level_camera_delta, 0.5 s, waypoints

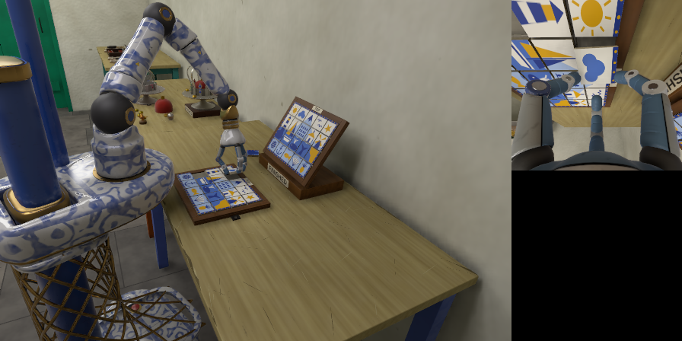R -47 563 1071, 15 94 -31, 98 -18 -5, 46, tips 0 -35 147, 32 19 147, -19 11 143. Base. Camera 626, 2 47 88, 100 -4 0

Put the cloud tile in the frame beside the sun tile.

R499517500507504500485t500503499i498497499m500500500 B500500500
